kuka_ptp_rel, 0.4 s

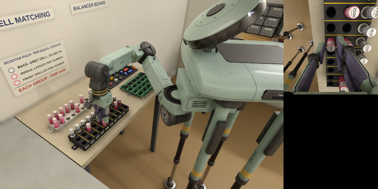R joints 69 112 -64 126 -56 96 6, 555 15 78, -1 0 -100, 85 -53 -1, 22. Torso joints 548. Base. Camera 390 609 668, -1 -80 -60, -100 -2 4

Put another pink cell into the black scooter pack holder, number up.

PTP_REL {A1 -1.61, A2 0.29, A3 -1.19, A4 -11.42, A5 -1.97, A6 5.10, A7 -8.53}
GRIP(27.4)
